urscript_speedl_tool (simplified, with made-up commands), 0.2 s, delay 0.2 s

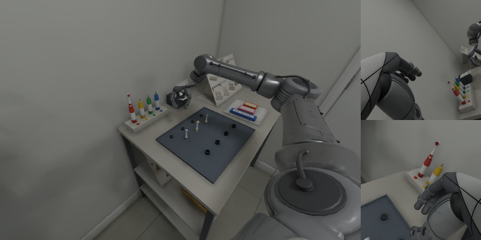R 3 390 629, -3 98 -18, -96 2 27, 30, tips 15 27 134, 26 74 135, 7 74 135, -11 43 71. L -460 187 222, 21 75 62, -29 66 -70, 104, tips 9 10 133, 25 -112 135, 6 -113 135, -11 -113 131. Base. Head -32 37. Camera 556, 0 61 80, 100 0 0

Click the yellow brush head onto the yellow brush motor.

right: speedl(in_tool([-0.009, -0.110, 0.057, 0.11, 0.03, -0.71]), a=5)
right: rq_move(180)
right: set_thumb([0.000, 0.000, 0.000])
right: set_index([0.000, 0.000, 0.000])
right: set_middle([0.000, 0.000, 0.000])
right: set_ring([0.000, 0.000, 0.000])
left: speedl(in_tool([0.001, -0.001, 0.001, 0.00, 0.00, 0.00]), a=5)
left: rq_move(0)
left: set_thumb([0.000, 0.000, 0.000])
left: set_index([0.000, 0.000, 0.000])
left: set_middle([0.000, 0.000, 0.000])
left: set_ring([0.000, 0.000, 0.000])
set_base([0.000, 0.000, 0.00])
set_head([0.00, 0.00])
